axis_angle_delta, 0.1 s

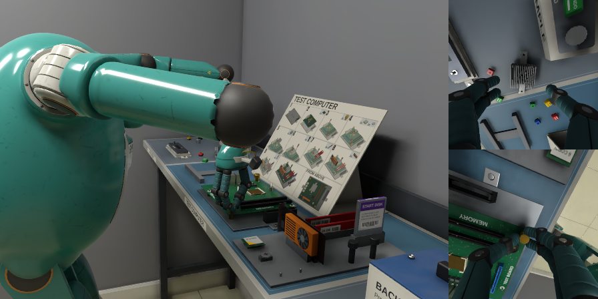R 362 -189 893, 0 0 -100, -92 -39 0, 6, tips 0 -13 144, 12 9 146, -12 11 146. L 554 397 938, -1 1 -100, 94 -33 -1, 75, tips 0 47 145, 12 -46 146, -12 -46 147. Base. Camera 45 -966 1223, 35 91 -23, 94 -35 2

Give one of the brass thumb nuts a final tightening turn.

right position: 0.0 -0.1 0.1; rotation: 0.00 0.00 -1.00 15.5; gripper: 0.0; thumb: 0.0 2.0 -1.0; index: 0.0 -1.6 -0.8; middle: 0.0 -1.5 -0.7
left position: 0.0 0.0 0.0; gripper: 7.6; thumb: 0.0 0.0 0.0; index: 0.0 0.1 0.0; middle: 0.0 0.0 0.0
base: 0.0 0.0 0.0
